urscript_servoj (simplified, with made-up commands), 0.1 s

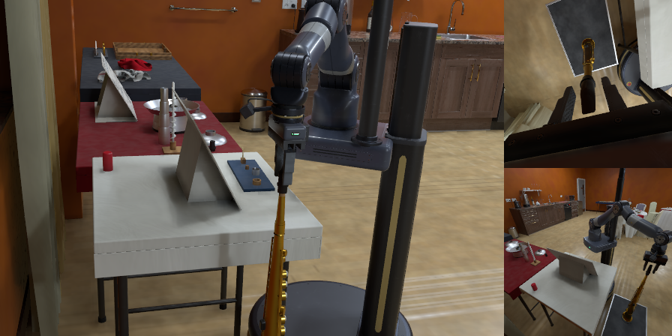R joints -89 64 38 0 78 58, 69 640 231, 0 0 -100, 52 -85 0, 44. Torso joints 590. Base. Camera -177 1748 638, 26 -91 -33, -96 -29 5
servoj([-1.5558, 1.1115, 0.6621, 0.0002, 1.3619, 1.0045])
rq_move(154)
set_torso([0.590])
set_base([0.000, 0.000, 0.0000])

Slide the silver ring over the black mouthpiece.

servoj([-1.5562, 1.0771, 0.6241, 0.0002, 1.4321, 1.0050])
set_base([0.000, 0.000, 0.0001])
